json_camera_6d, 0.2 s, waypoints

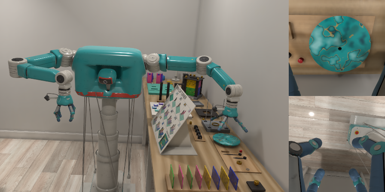R -413 112 1409, -6 96 28, 59 -20 78, 67, tips 0 -40 123, 41 0 123, 0 40 123, -40 0 123. L 459 177 1487, -6 95 29, -72 -25 65, 126, tips 0 102 103, 103 0 101, 0 -103 102, -103 0 101. Base. Camera 665, 6 -96 -29
{"right": {"position": [-0.413, 0.112, 1.409], "rotation": [-0.807, -0.211, 0.551, 0.587, -0.198, 0.785], "gripper": 0.067, "thumb": [0.000, -0.040, 0.123], "index": [0.041, 0.000, 0.123], "middle": [0.000, 0.040, 0.123], "ring": [-0.040, 0.000, 0.123]}, "left": {"position": [0.459, 0.177, 1.487], "rotation": [-0.687, 0.170, -0.706, -0.723, -0.246, 0.645], "gripper": 0.126, "thumb": [0.000, 0.102, 0.103], "index": [0.103, 0.000, 0.101], "middle": [0.000, -0.103, 0.102], "ring": [-0.103, 0.000, 0.101]}, "base": [0.000, 0.000, 0.000]}

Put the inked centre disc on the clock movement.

{"right": {"position": [-0.414, 0.113, 1.408], "rotation": [-0.807, -0.211, 0.551, 0.587, -0.198, 0.785], "gripper": 0.067, "thumb": [0.000, -0.040, 0.123], "index": [0.040, 0.000, 0.123], "middle": [0.000, 0.040, 0.123], "ring": [-0.040, 0.000, 0.123]}, "left": {"position": [0.460, 0.182, 1.489], "rotation": [-0.692, 0.172, -0.701, -0.719, -0.241, 0.651], "gripper": 0.126, "thumb": [0.000, 0.102, 0.102], "index": [0.101, 0.000, 0.104], "middle": [0.000, -0.100, 0.104], "ring": [-0.100, 0.000, 0.104]}, "base": [0.000, 0.000, 0.000]}
